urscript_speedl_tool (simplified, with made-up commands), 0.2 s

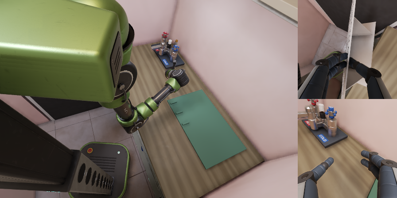R 247 690 708, 43 53 73, 90 -28 -33, 66, tips 0 -42 145, 12 41 147, -12 40 147. L -315 532 719, -28 96 8, 70 14 70, 0, tips 0 7 144, 12 -6 146, -12 -7 146. Base. Camera 1671, 7 82 56, 100 -8 0

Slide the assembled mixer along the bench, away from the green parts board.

right: speedl(in_tool([-0.057, 0.102, -0.187, -0.31, 0.11, -0.20]), a=5)
right: rq_move(121)
right: set_thumb([0.000, 0.000, 0.000])
right: set_index([0.000, 0.000, 0.000])
right: set_middle([0.000, 0.000, 0.000])
left: speedl(in_tool([-0.086, 0.149, -0.097, -0.08, 0.04, 0.28]), a=5)
left: rq_move(255)
left: set_thumb([0.000, 0.000, 0.000])
left: set_index([0.000, 0.000, 0.000])
left: set_middle([0.000, 0.000, 0.000])
set_base([0.000, 0.000, 0.00])
